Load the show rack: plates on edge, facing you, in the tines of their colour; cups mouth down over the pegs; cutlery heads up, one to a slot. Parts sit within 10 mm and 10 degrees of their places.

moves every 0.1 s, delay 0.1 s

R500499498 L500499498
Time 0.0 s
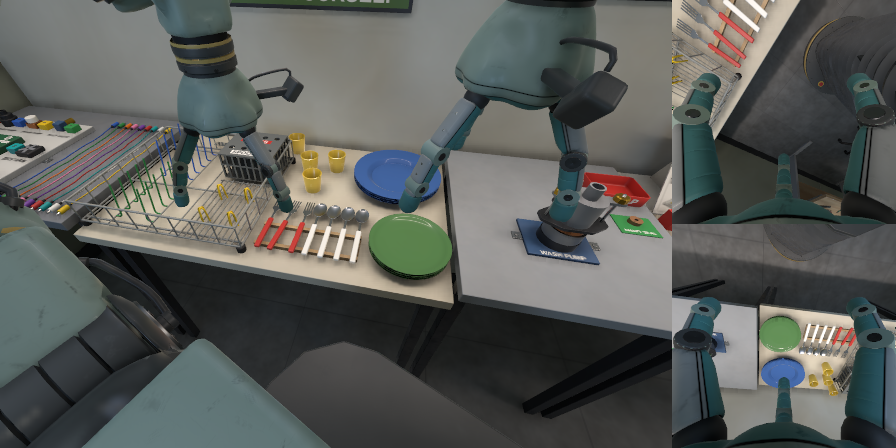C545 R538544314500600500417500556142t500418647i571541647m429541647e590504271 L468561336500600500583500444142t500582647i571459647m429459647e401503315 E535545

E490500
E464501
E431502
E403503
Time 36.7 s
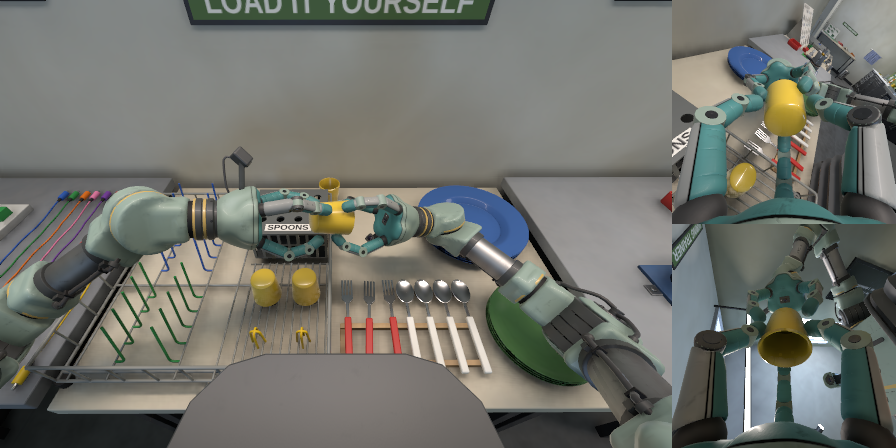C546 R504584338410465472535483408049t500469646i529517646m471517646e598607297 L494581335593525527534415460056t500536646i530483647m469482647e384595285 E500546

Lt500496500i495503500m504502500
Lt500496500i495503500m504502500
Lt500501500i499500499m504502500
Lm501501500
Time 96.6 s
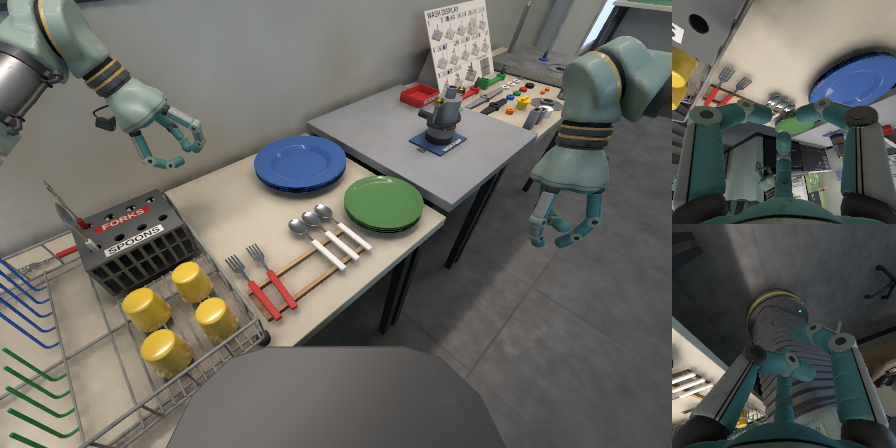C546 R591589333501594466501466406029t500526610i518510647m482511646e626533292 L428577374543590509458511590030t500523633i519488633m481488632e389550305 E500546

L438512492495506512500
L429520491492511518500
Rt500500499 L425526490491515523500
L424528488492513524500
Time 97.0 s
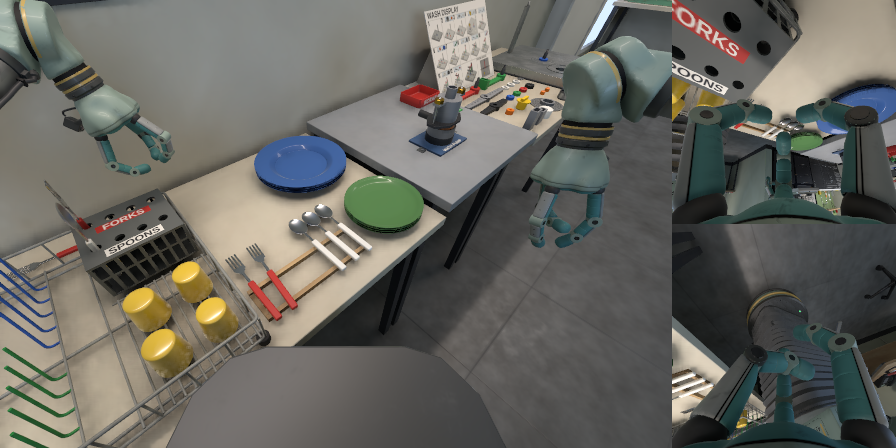C546 R591589333501594466501466406029t500526612i518510647m482511646e626533292 L409582372530595500463511592030t500523633i519488633m481488632e387545304 E500546

L424529486494504521500
L424530484496492516500
Rt500500501 L424532481498479509500
L426534477499470505500
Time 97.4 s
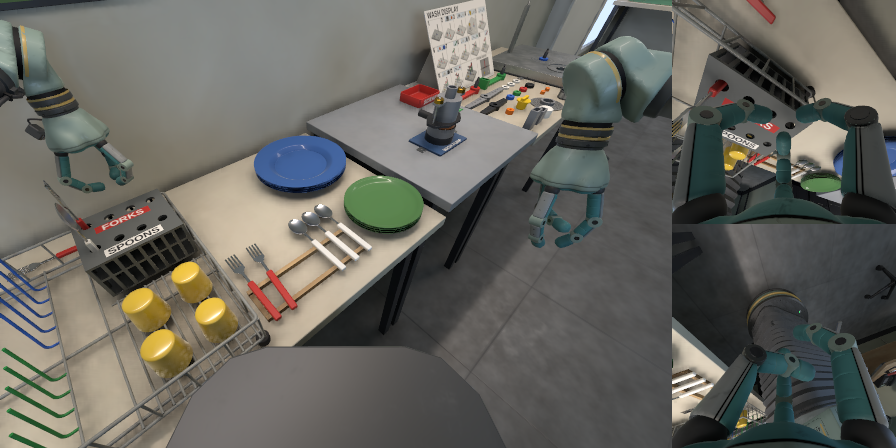C546 R591590333501594466501466406029t500526611i518510647m482511646e626533292 L387591368510599493466511593030t500523633i519488633m481488632e387543303 E500546

L429537474499470504500
Rt500500499 L436540472499475504500
L450544474499484503500
L465543478
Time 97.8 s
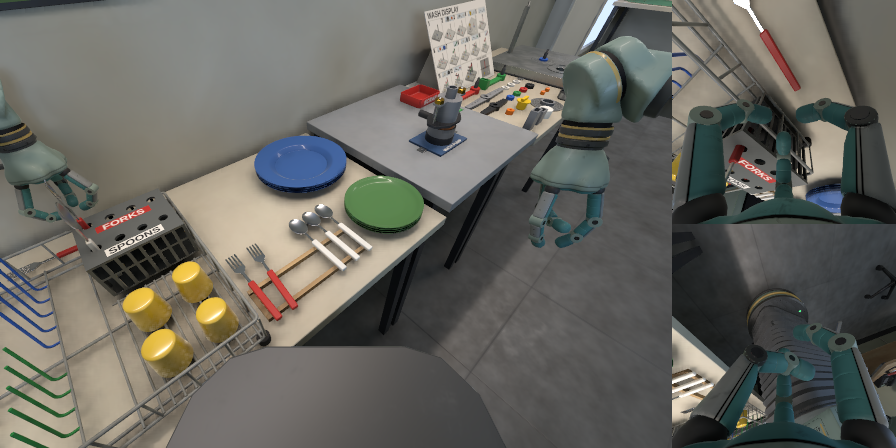C546 R591589333501594466501466406029t500526611i518510647m482511646e627533292 L361605360507600494436510576030t500523633i519488633m481488632e381549297 E500546

Rt500500501 L481530486
L492515492500499501500
hold
hold
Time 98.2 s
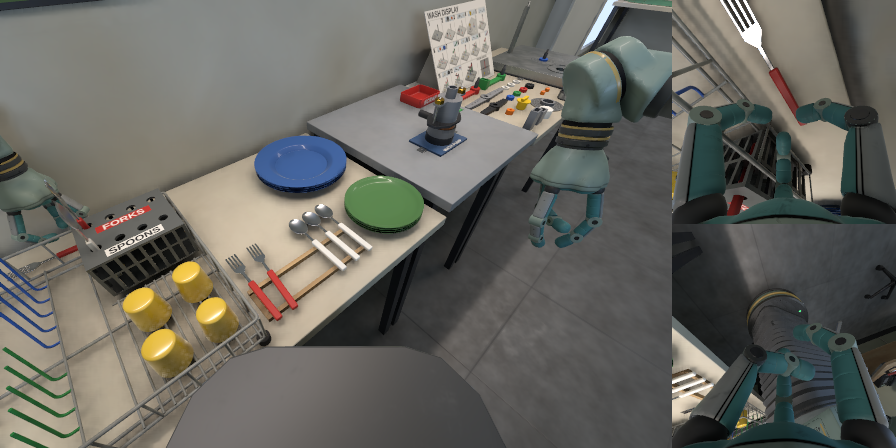C546 R591589333501594466501466406029t500526612i518510647m482511646e627533292 L354614356506600493433509573030t500523633i519488633m481488632e378555294 E500546

Rt500500499
hold
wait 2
L501498499
hold
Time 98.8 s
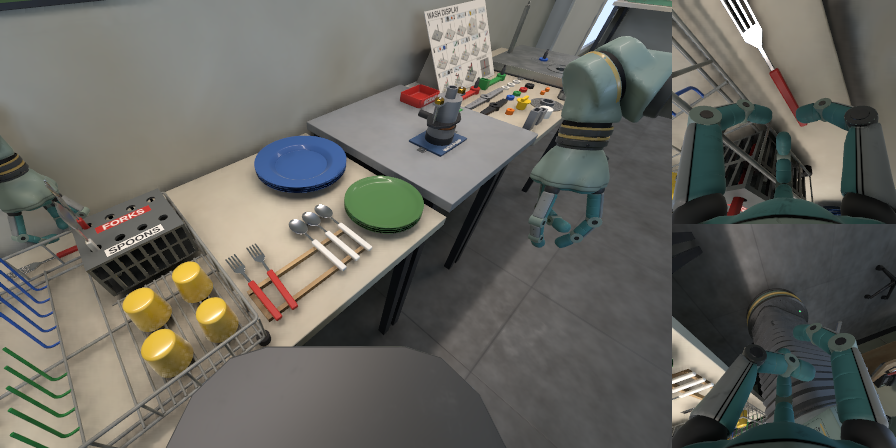C546 R591589333501594466501466406029t500526611i518510647m482511646e626533292 L354615356506600493433509573030t500523633i519488633m481488632e378555294 E500546

L501502499
L502512498
Rt500500499 L503523498500501500500
Rt500499500 L503529498
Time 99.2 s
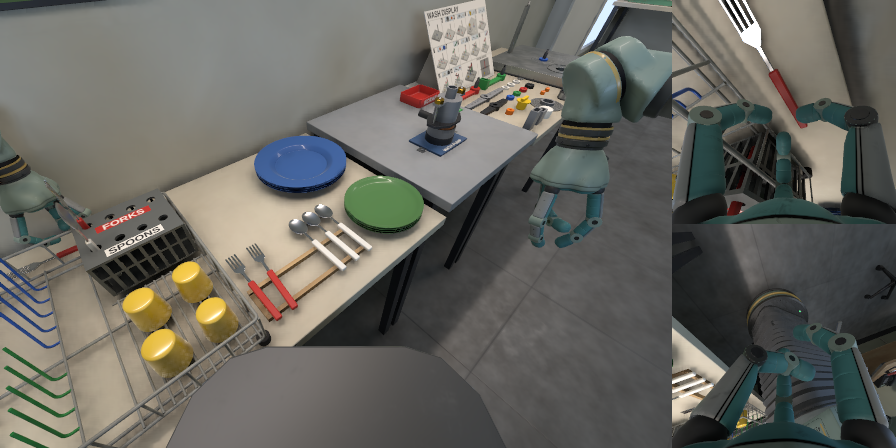C546 R591589333501594466501466406029t500526611i518510647m482511646e626533292 L354617356506600493432509573030t500523633i519488633m481488632e378556294 E500546

L503529498
Rt500500501 L502524498
L501517498501500500500
L501509498
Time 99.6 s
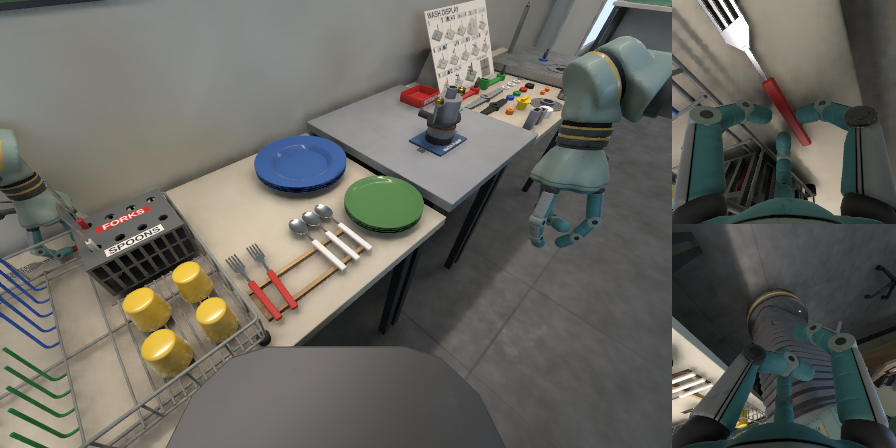C546 R591589333501594466501466406029t500525611i518510647m482511646e626533292 L355626355506600493433509574030t500523633i519488633m481488632e379561294 E500546

Rt500500499
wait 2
Rt500500501
Lt500499500i499501500m501501500
Lt500496500i496503500m504503500
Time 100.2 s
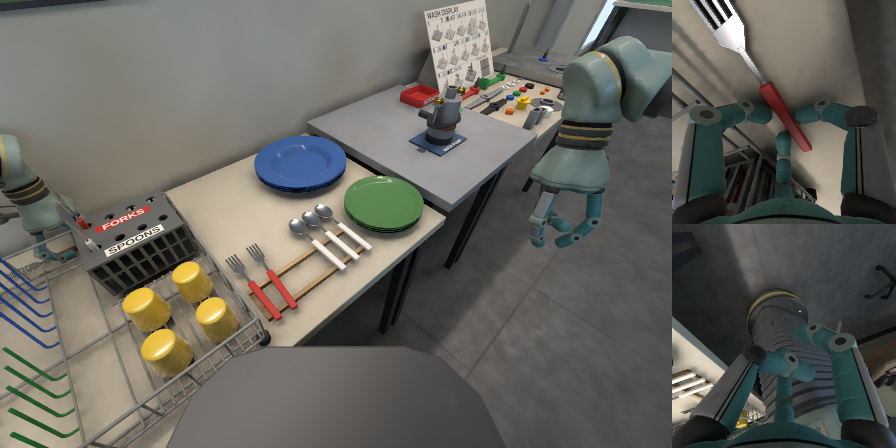C546 R591589333501594466501466406029t500526610i518510647m482511646e626533292 L355628356506600494433509574029t500523632i519488633m481488632e378562294 E500546

hold
Rt500500499 Lt500496500i496503500m504502500
Lt500497500i496503500m504502500
Lt500502500i500501500m504503500
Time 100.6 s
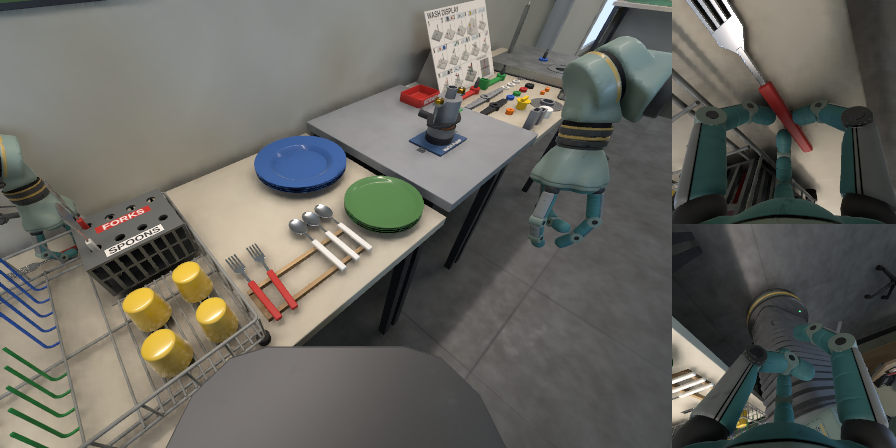C546 R591589333501594466501466406029t500526611i518510647m482511646e626533292 L355628355506600494433509574021t500519632i516491633m484491632e378562294 E500546

Rt500500501 Li501500500m504503500
Lm504503500
Lm505503500
Lt500498500i497501498m501502498
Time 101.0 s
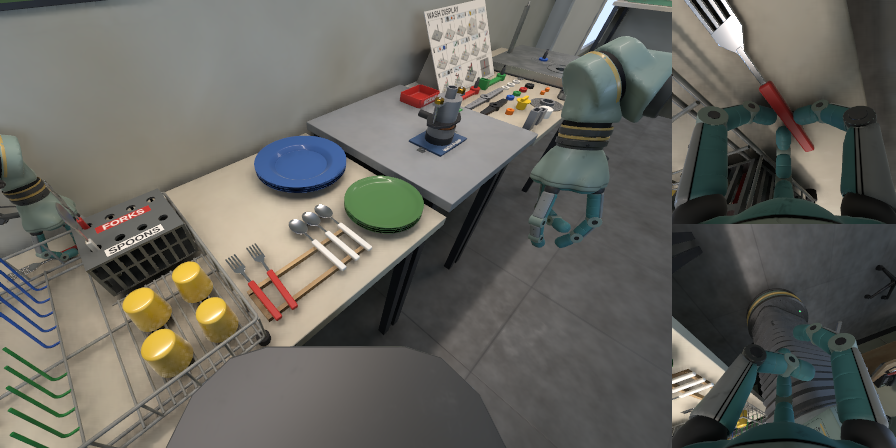C546 R591589333501594466501466406029t500526611i518510647m482511646e626533292 L355628355506600494433509574019t500521632i516491633m488493633e378562294 E500546

Rt500500499 Lt500496499i494503497m503502497
Lm502502497
Lt500496499
Rt500500501 Li499502499m502504498
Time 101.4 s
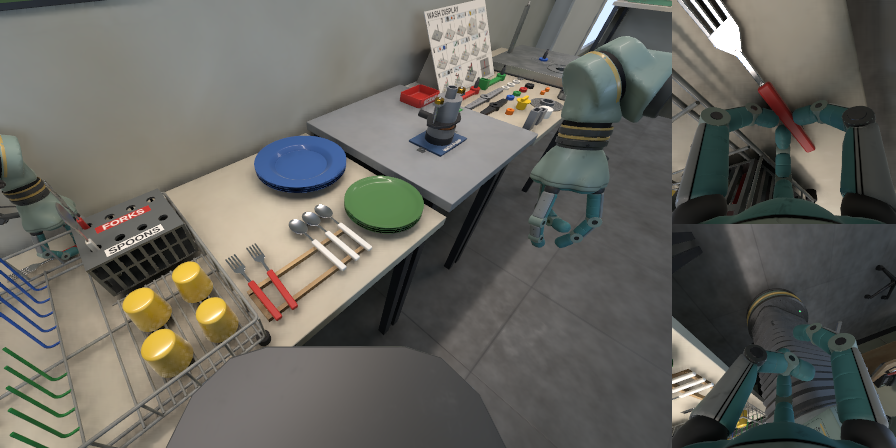C546 R591589333501594466501466406029t500526611i518510647m482511646e626533292 L355628355506600494433509574014t500519632i512492631m490493632e378562294 E500546

hold
hold
hold
Rt500500499
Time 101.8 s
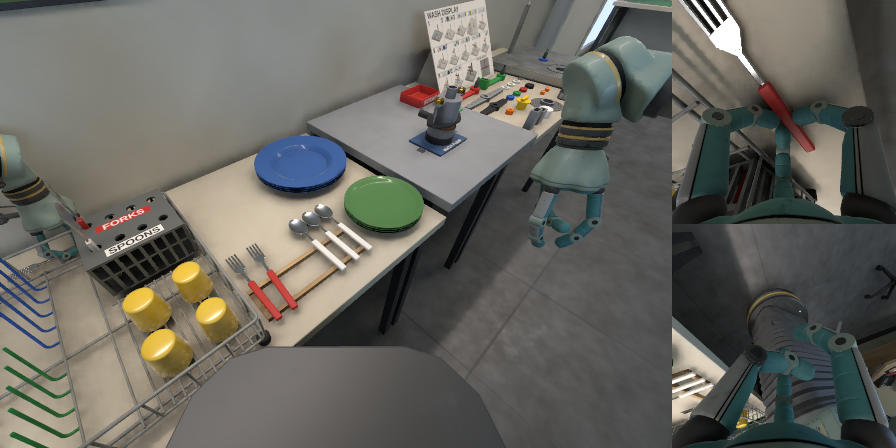C546 R591589333501594466501466406029t500526611i518510647m482511646e626533292 L355628355506600494433509574014t500519632i511492631m490493632e378562294 E500546

L502499499
hold
Lt500496498i500503500m501505498
Rt500500501 L502499498
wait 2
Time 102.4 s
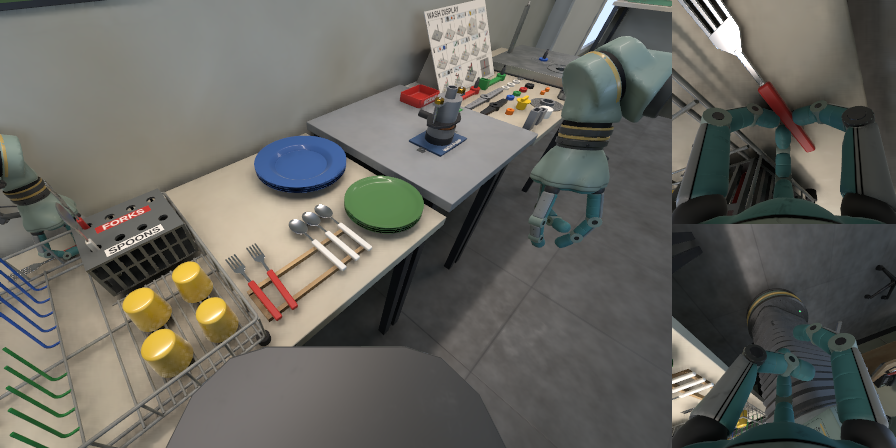C546 R591589333501594466501466406029t500526611i518510647m482511646e626533292 L355628356506600494433509574014t500519632i511493631m490493632e378562294 E500546

Rt500500499
L501498498
L501496498
Rt500500501 L501493499
L501490499
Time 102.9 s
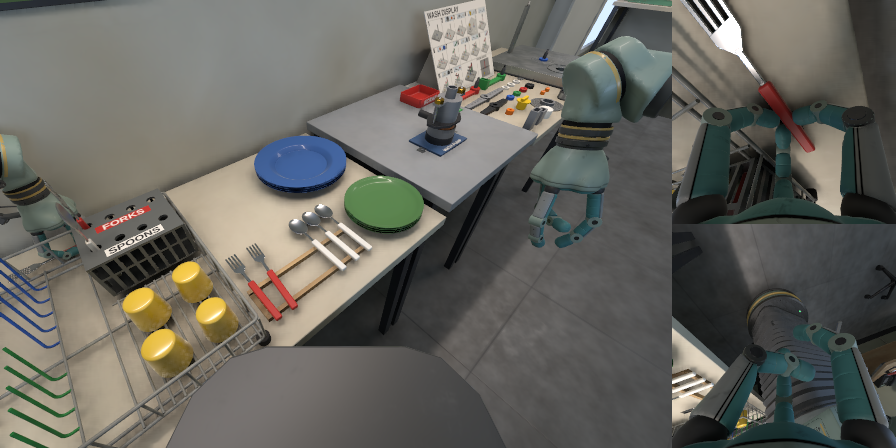C546 R591589333501594466501466406029t500526610i518510647m482511646e626533292 L355628355506600494433509574014t500519632i511493632m490493632e378562294 E500546

L501483499
L502470502i501503500
Rt500500499 L506455507500501500500
L517443515500505500500
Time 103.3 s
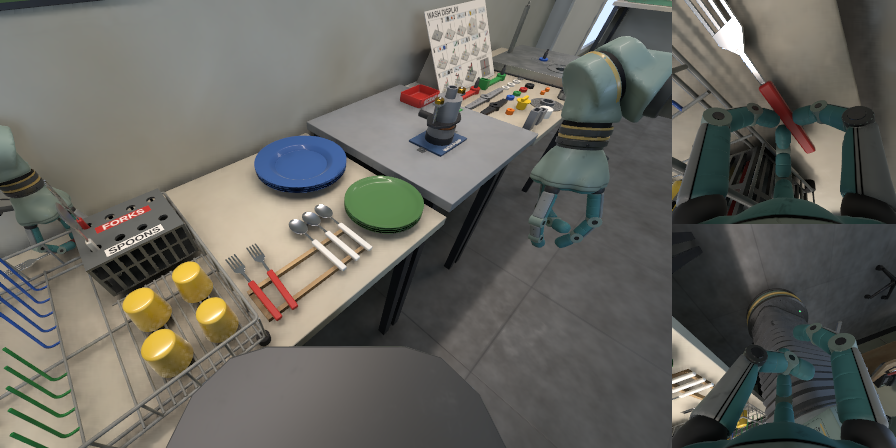C546 R591589333501594466501466406029t500526612i518510647m482511646e627533292 L355622356506600494433509574014t500519632i512493632m490493632e378560294 E500546

L532438521499509501500
L550441524499513502500e522472523
L564449523498516504500
Rt500500501 L574459519497516506500
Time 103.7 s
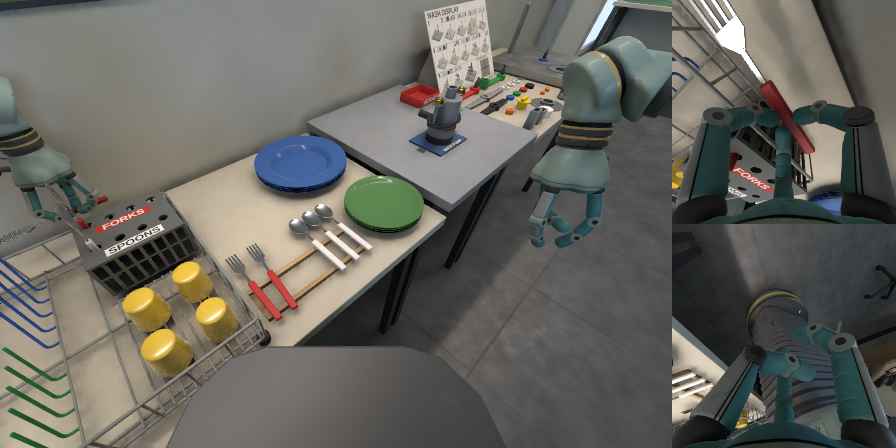C546 R591589333501594466501466406029t500526611i518510647m482511646e626532292 L366603363504600492441509580014t500519632i512493632m490493632e382550299 E500546

L580468514496516507500
Rt500500499 L585476510494516508500
L588483505494516508500
L589488501493517507500
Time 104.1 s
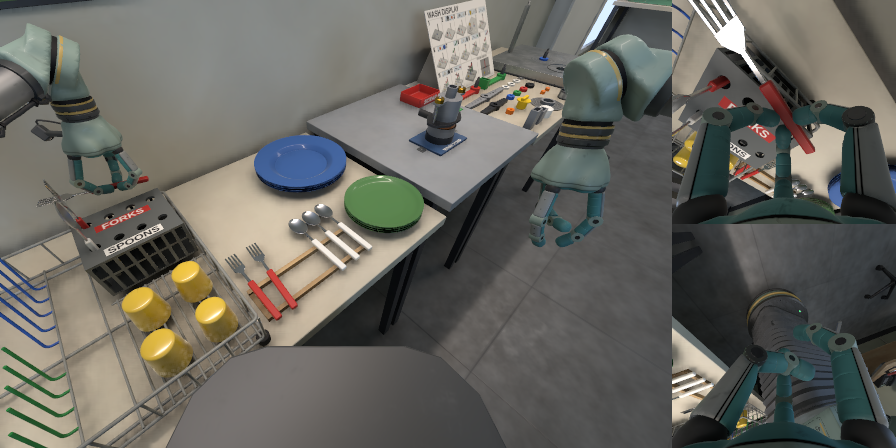C546 R591589333501594466501466406029t500526611i518510647m482511646e626532292 L391593368495599488456509589014t500519632i512493632m490493632e389543304 E500546

Rt500500501 L589493496493519505500
L588496491494522503500
L587500487495525500500
L586502483496529497500
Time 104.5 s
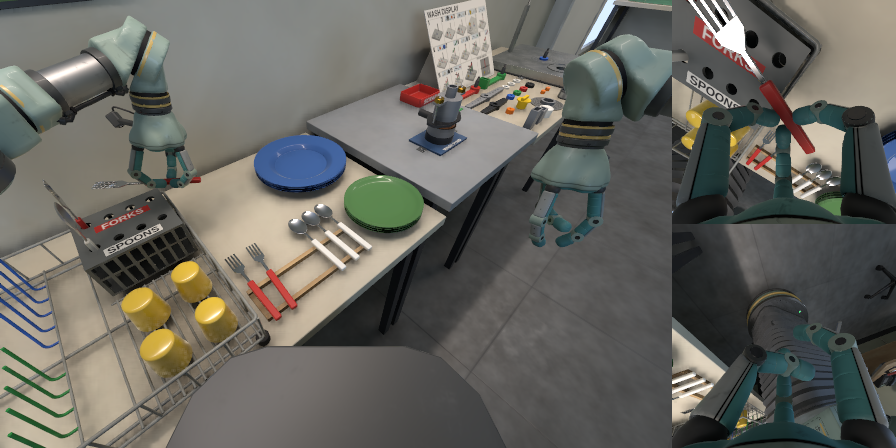C546 R591589333501594466501466406029t500526611i518510647m482511646e626532292 L419591368485597483476513596014t500519632i512493632m490493632e399539312 E500546

Rt500500499 L585505479497532494500
L583508474498535491500
L581511469499536490500
Rt500500501 L578514463500537489500
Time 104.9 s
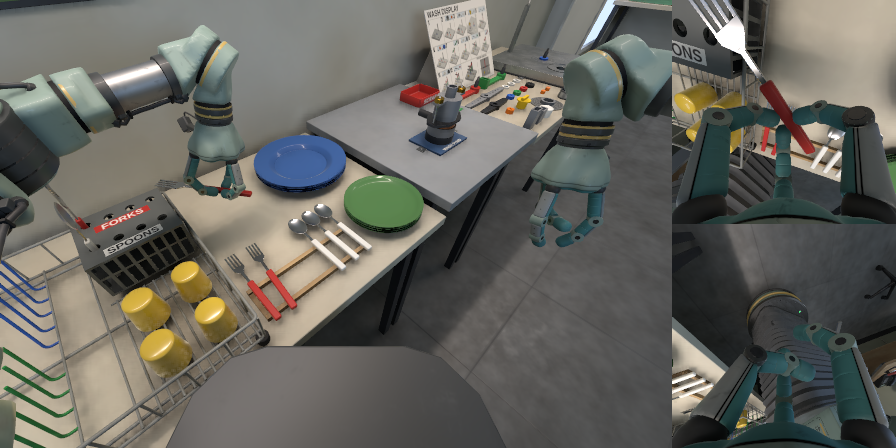C546 R591589333501594466501466406029t500526610i518510647m482511646e626532292 L447593362485598485512517598014t500519632i512493632m490493632e408540317 E500546

L574517458501537489500
L568523452501535490500
L560531450501532492500i500503499m501504499
Rt500500499 L548544452501528494500e518542507
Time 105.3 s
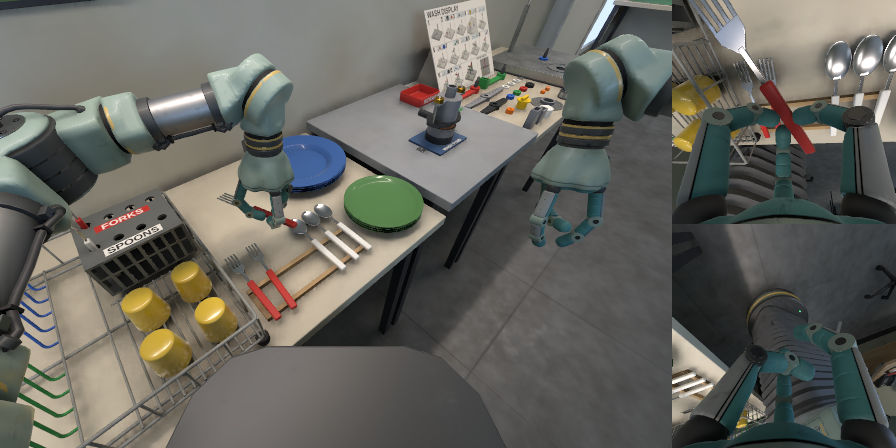C546 R591589333501594466501466406029t500526611i518510647m482511646e626532292 L471600349491599491552512585014t500519632i512493632m490493632e414546320 E500546

L534549459501523496500e514545504
L519537472500515497500e507535501
Rt500500501 Le503517500
hold
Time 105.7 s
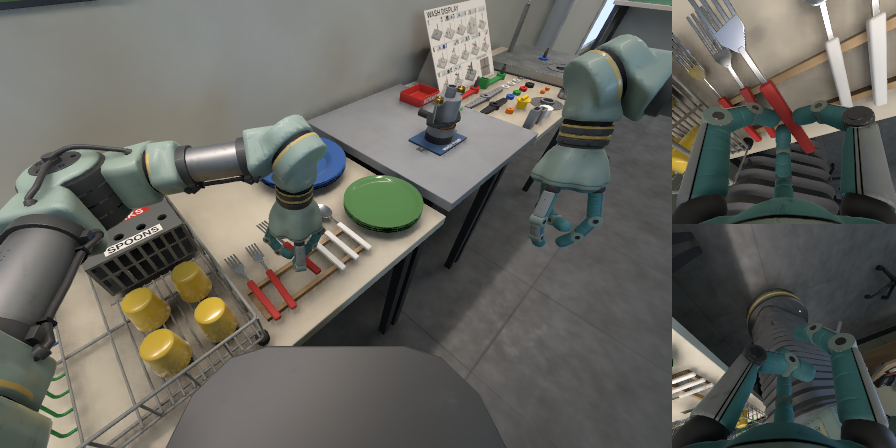C546 R590589333501594466501466406029t500526610i518510647m482511646e626532292 L482613337493600494571509570014t500519632i512493632m490493632e419558322 E500546

L500501498
hold
Rt500500499
hold
hold
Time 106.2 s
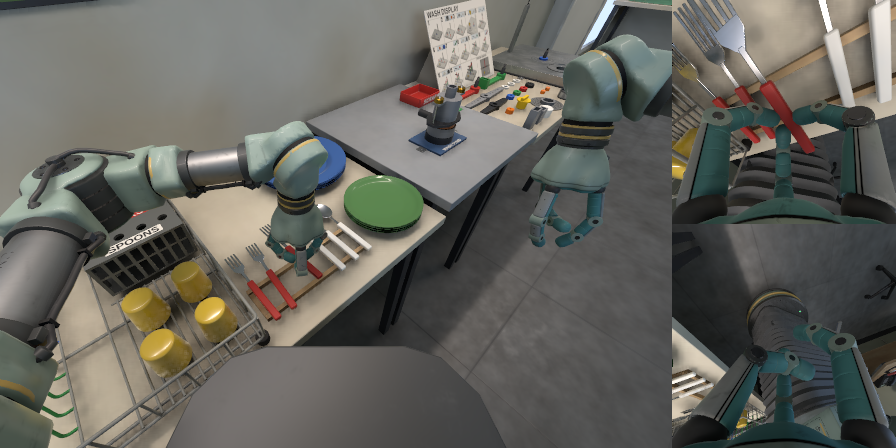C546 R590589333501594466501466406029t500526611i518510647m482511646e626532292 L483614336494600494572509569014t500519632i512493632m490493632e419560322 E500546

hold
Rt500499501
hold
hold
Rt500500499 L497499500
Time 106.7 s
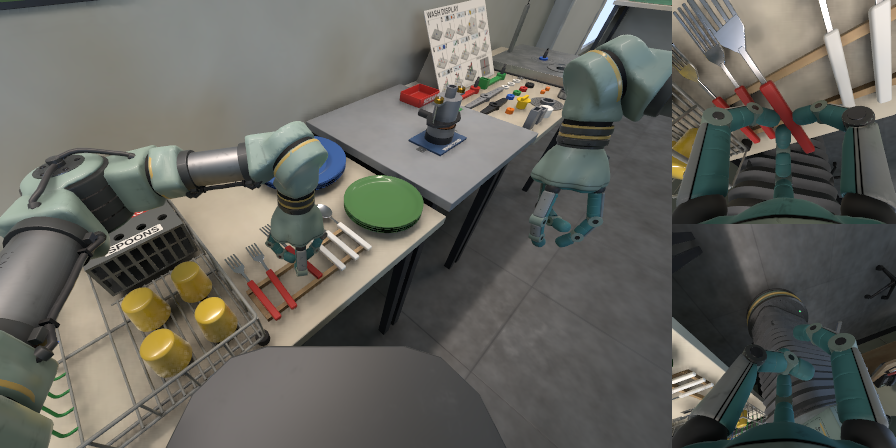C546 R590589333501594466501466406029t500525611i518510647m482511646e626532292 L483614336494600493572509569014t500519632i512493632m490493632e419560322 E500546

hold
hold
Rt500500501
Rt500500501
hold
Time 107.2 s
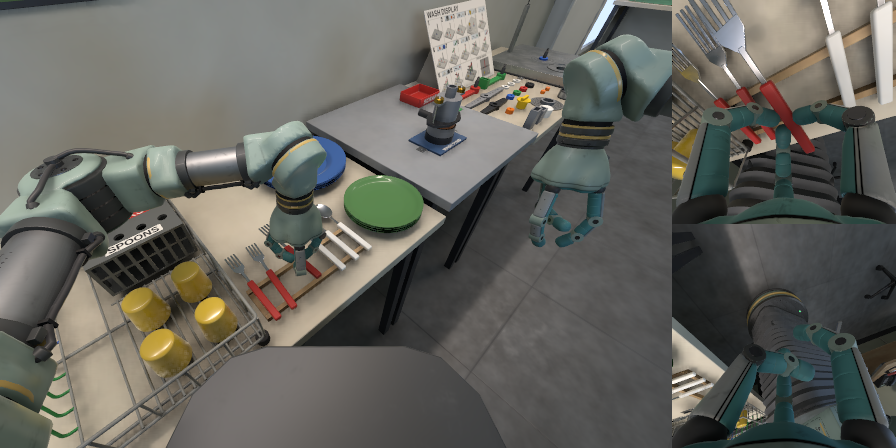C546 R590589333501594466501466406029t500525611i518510647m482511646e626532292 L482614337494600493572509569014t500519632i512493632m490493632e418560322 E500546

hold
Rt500500499 L499504499
L499512499
L498520499
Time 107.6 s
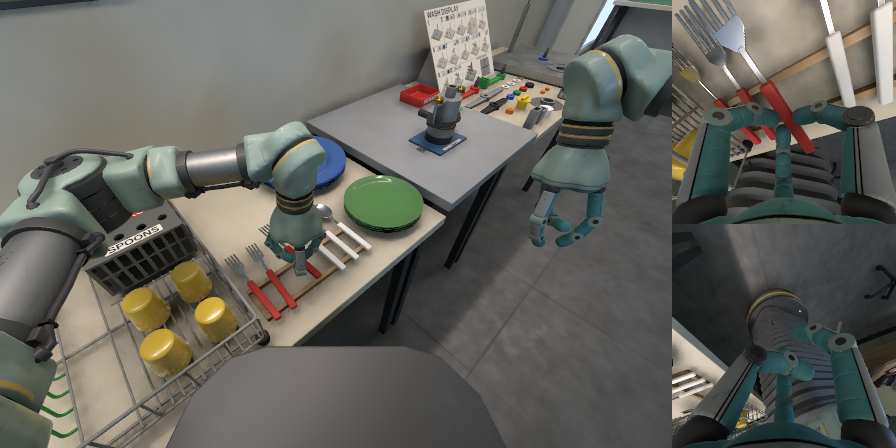C546 R590589333501594466501466406029t500525611i518510647m482511646e626532292 L482615337494600494572509569014t500519632i512493632m490493632e418560322 E500546

Rt500500501 L498523500
Rt500500501 L498520500
L499516499
L499510499
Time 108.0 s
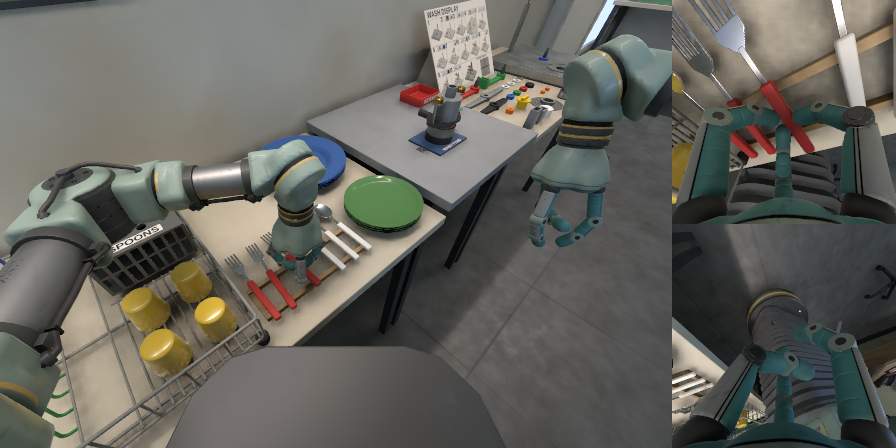C546 R590589333501594466501466406029t500525611i518510647m482511646e626532292 L482622337494600493572509569014t500519632i512493632m490493632e418564321 E500546

Rt500500499
hold
hold
Rt500500501
Rt500500501 Lt500498499i500501500m500502499
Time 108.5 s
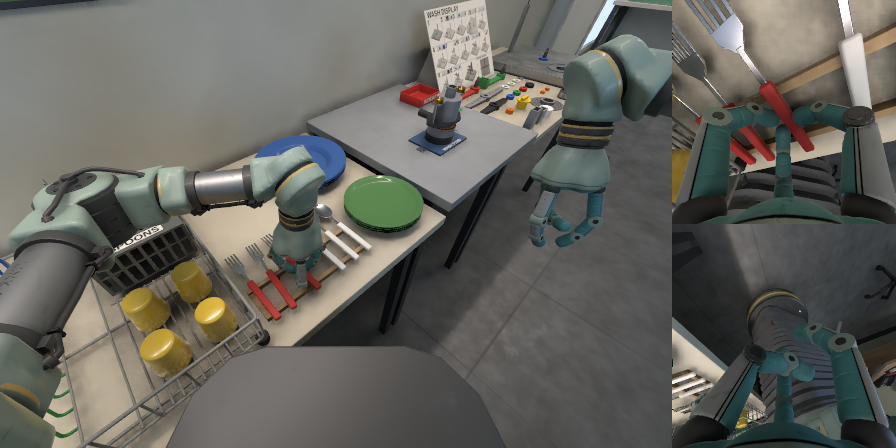C546 R590589333501594466501466406029t500525610i518510647m482511646e626532292 L482624337494600493572509569014t500519632i512493632m490493633e418566321 E500546

Lt500501500i501500500m499500500
Lt500502500i502499500m498499500
Rt500500499 Lt500503500i503499500m497499500
L500499499t500504500i504498500m496498500
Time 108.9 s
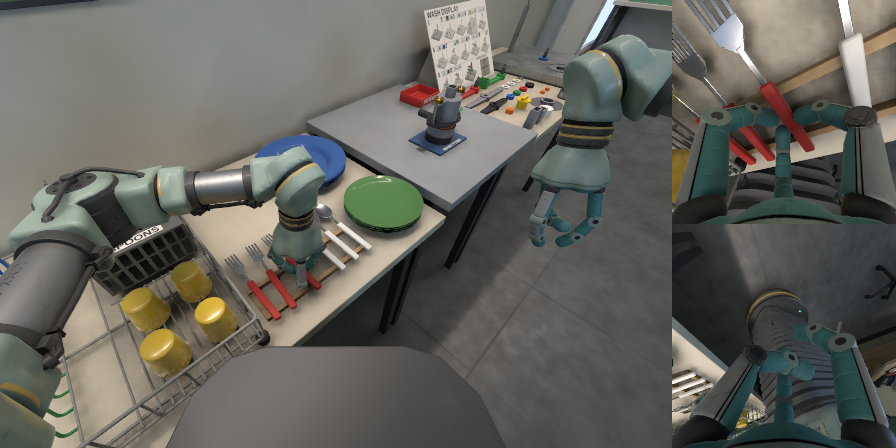C546 R590589333501594466501466406029t500525611i518510647m482511646e626532292 L482624337494600494572509569016t500521632i512493632m490493633e418566321 E500546

hold
Rt500500501 Lt500499500i503498500m494497500
Rt500500501 Lt500497500
hold
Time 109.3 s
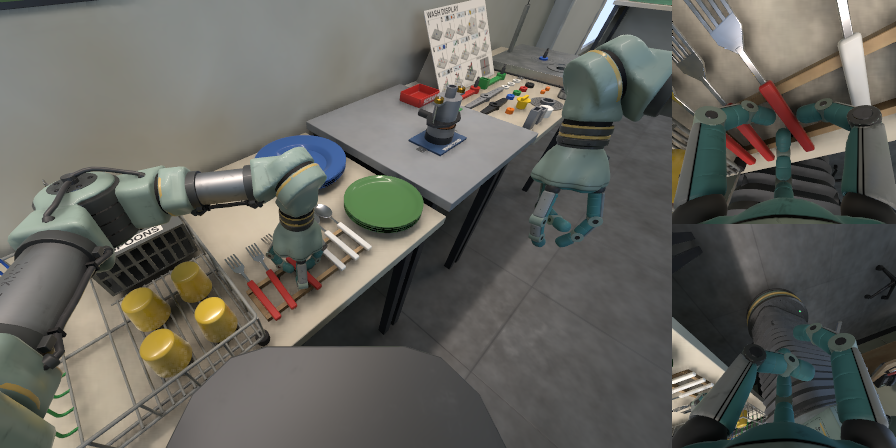C546 R590589333501594466501466406029t500525611i518510647m482511646e626532292 L482624337494600494572509569025t500523632i517490632m484490633e418566321 E500546

Li501499501
Rt500500499
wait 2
Rt500500501
Rt500500501 L499497499
L499487499
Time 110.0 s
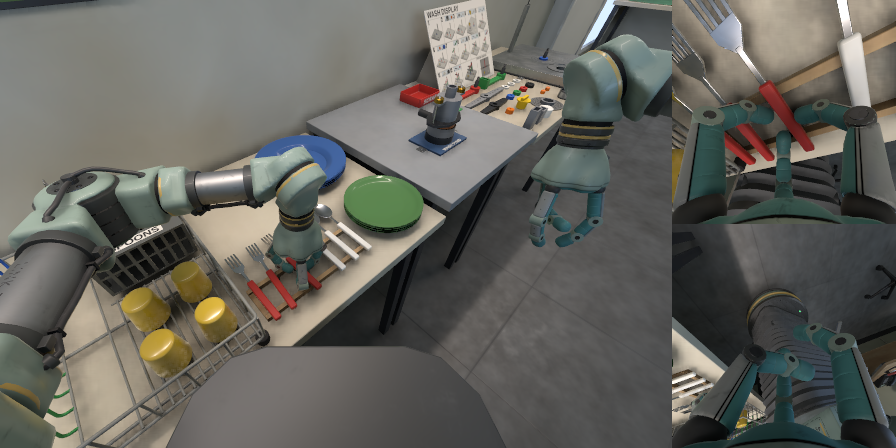C546 R590589333501594466501466406029t500525611i518510647m482511646e626532292 L482624337494600494572509569026t500521632i518489633m482489633e418566321 E500546

L499474499
Rt500500499 L499455499
L499445498e500466503
L499455499e501475502
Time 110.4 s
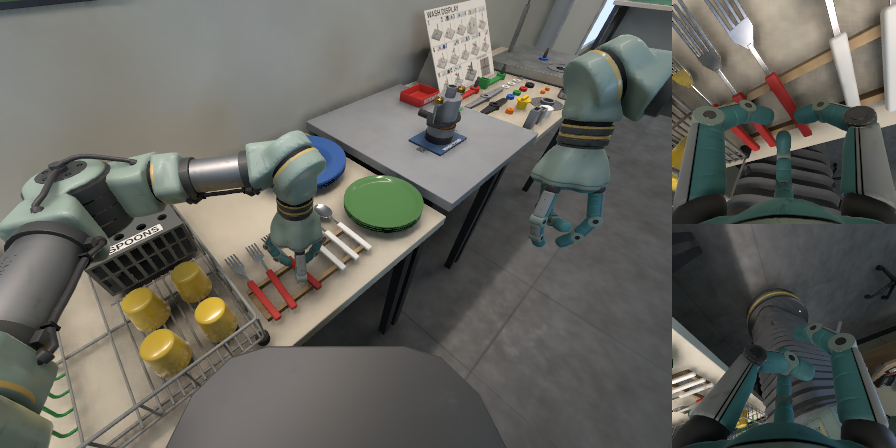C546 R590589333501594466501466406029t500525611i518510647m482511646e626532292 L482616337494600494572509569026t500521632i518489633m482489633e418562322 E500546

Rt500500501 L499474498e501487501
L499490499500500500500
L499497499
hold
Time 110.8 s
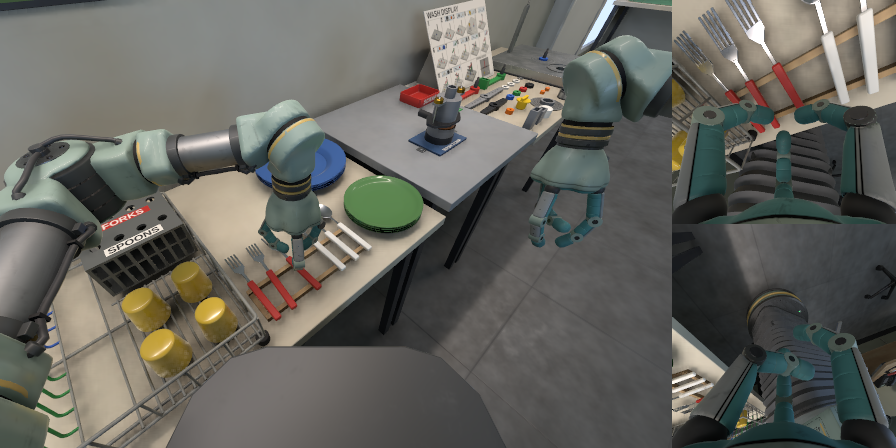C546 R590589333501594466501466406029t500526611i518510647m482511646e626532292 L482607337494600494572509569026t500521632i518489633m482489633e418555322 E500546

Rt500500499
R499495499t500500498 L500496499
R499489499t500500499e498490503 L499489499e501491500
R499479499t500500501e498481503 L499480499e501481500
R499471499t500500501e498472503 L499471499e501472500
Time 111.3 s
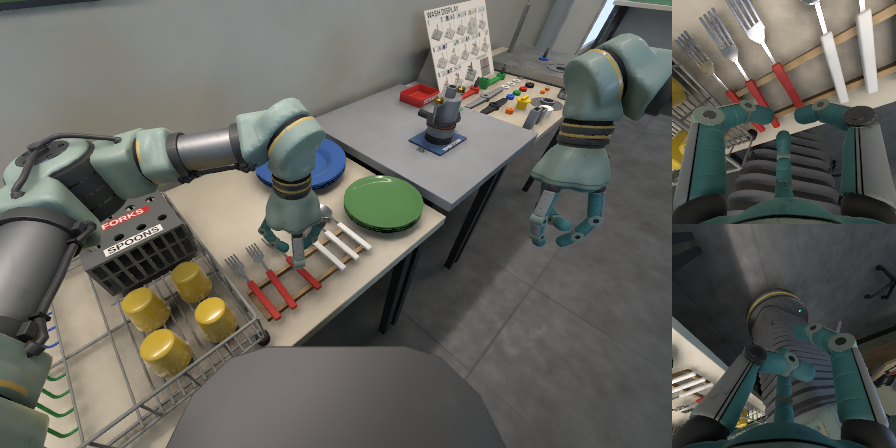C546 R590589333501594466501466406029t500526610i518510647m482511646e626532292 L482607337494600494572509569026t500521632i518489633m482489633e418555322 E500546

R499467499e498469503 L499467499e501469500
R499467498e498469503 L499467499e501469500
R499472499t500500499e498472503 L499472499e501473500
R499480499 L499481499
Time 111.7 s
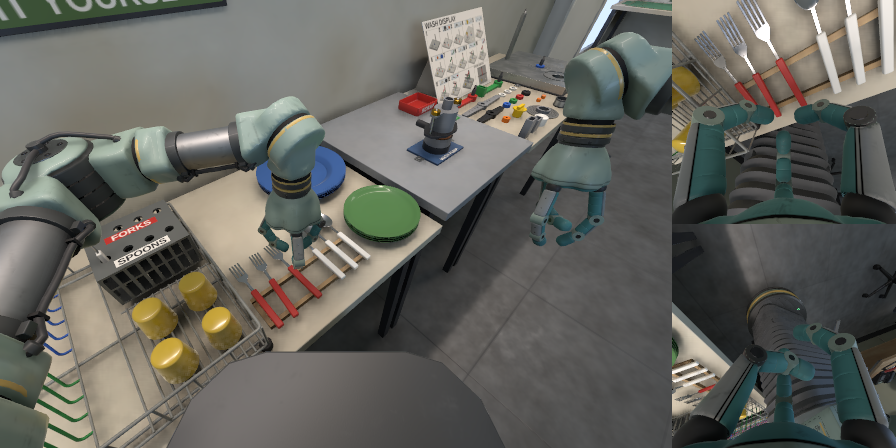C546 R590588333500594466501466406029t500526611i518510647m482511646e626532292 L482606337494600494572509569026t500521632i518489633m482489633e418554322 E500546

R499490499
Rt500500501
hold
hold
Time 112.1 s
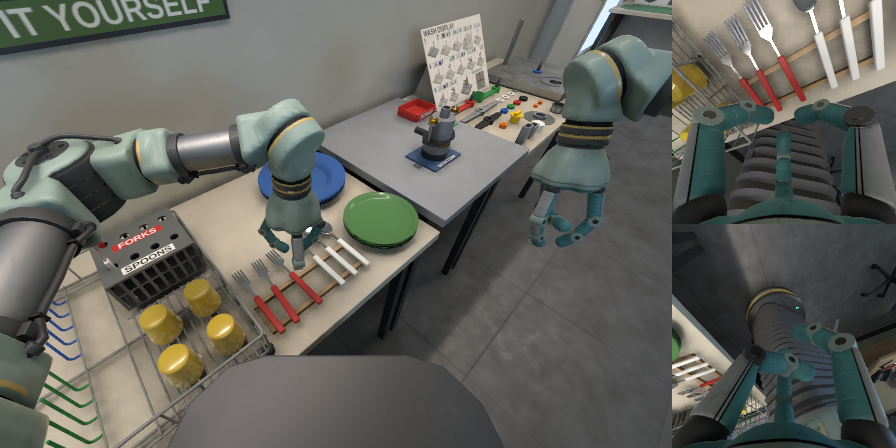C546 R590589333501594466501466406029t500526611i518510647m482511646e626532292 L482607337494600494572509569026t500521632i518489633m482489633e418555322 E500546

B500500501
Rt500500499 B502498507
B505496518
B508494530
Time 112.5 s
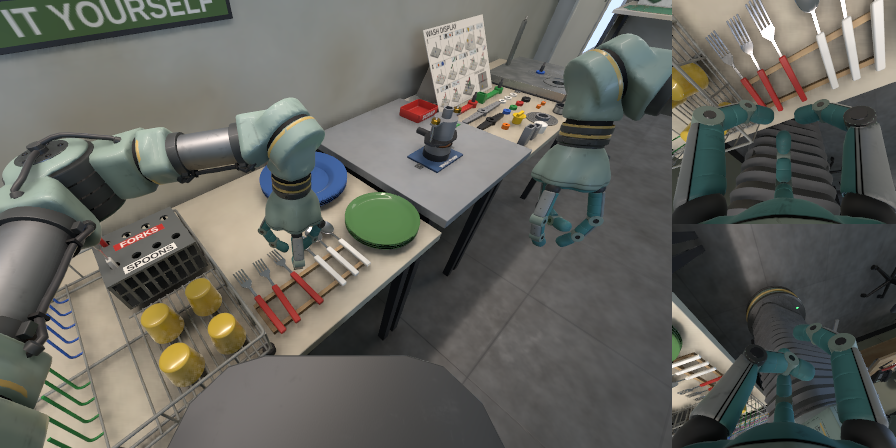C546 R591589333501594466501466406029t500526611i518510647m482511646e626532291 L482606337494600494572509569026t500521632i518489633m482489633e419555323 E500546

Rt500500501 B510491542
B513489552
B516488561
B518486567
